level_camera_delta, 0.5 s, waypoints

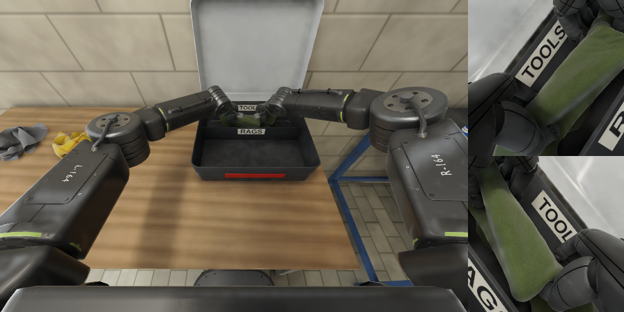R 110 491 560, -1 100 5, -28 -6 96, 1, tips 15 37 101, 16 54 104, 4 48 104, -10 49 102, -23 50 92. L -5 491 564, 2 100 5, -34 5 -94, 1, tips 15 -36 101, 18 -51 105, 4 -48 103, -11 -46 102, -23 -48 92. Base. Head 0 52. Camera 548, 0 79 61, 100 0 0

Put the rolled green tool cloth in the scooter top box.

R501512506500500500499t501520489i500485495m500499499r500501501l500500500 L500511506500500501499t501480490i499515494m500503499r501499500l500500500 B500500500
